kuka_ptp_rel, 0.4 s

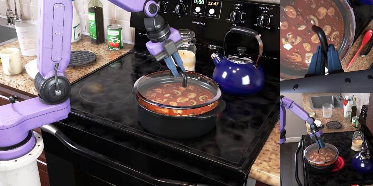R joints 23 6 4 119 -15 32 111, 443 -259 175, 31 -32 -90, 72 -54 44, 13. Camera -474 -714 619, 75 49 -46, 54 -84 -1

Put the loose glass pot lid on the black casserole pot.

PTP_REL {A1 -0.21, A2 0.68, A3 1.98, A4 1.42, A5 -1.18, A6 -3.37, A7 1.06}
GRIP(0.0)
